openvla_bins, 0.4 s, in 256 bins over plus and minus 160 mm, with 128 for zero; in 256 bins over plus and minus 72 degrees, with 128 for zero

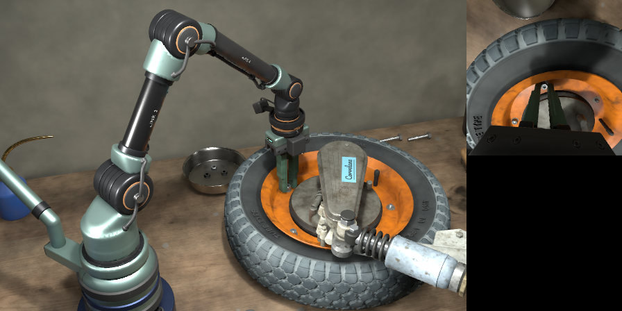R 113 59 1413, 6 81 59, 85 -35 40, 14. Camera 971, -6 -81 -58

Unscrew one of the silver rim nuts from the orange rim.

129 127 128 125 87 99 26
